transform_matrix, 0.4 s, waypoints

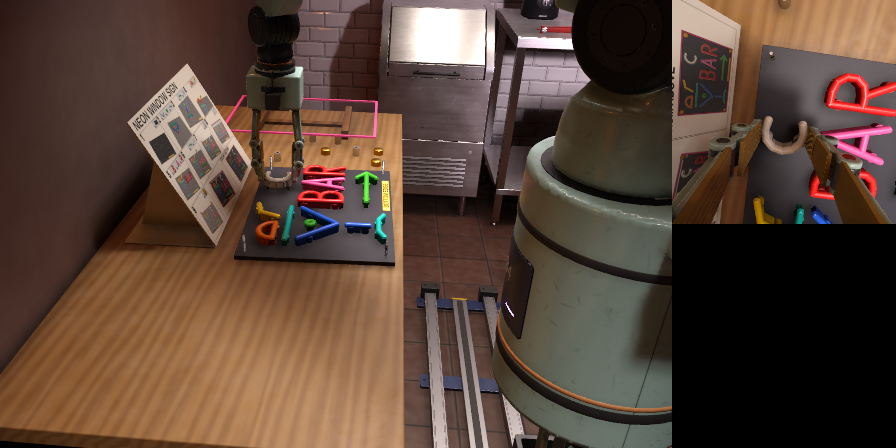R 568 -634 58, 0 0 -100, -100 -3 0, 66. Base. Camera 336 771 694, 6 -87 -48, -100 -8 2
matrix: 0.030 -1.000 -0.003 0.568 -1.000 -0.030 0.001 -0.634 -0.001 0.003 -1.000 0.058; gripper: 0.066
base: 0.000 0.000 0.000

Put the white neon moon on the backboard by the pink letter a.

matrix: 0.038 -0.999 -0.002 0.569 -0.999 -0.038 -0.001 -0.634 0.001 0.002 -1.000 0.047; gripper: 0.055
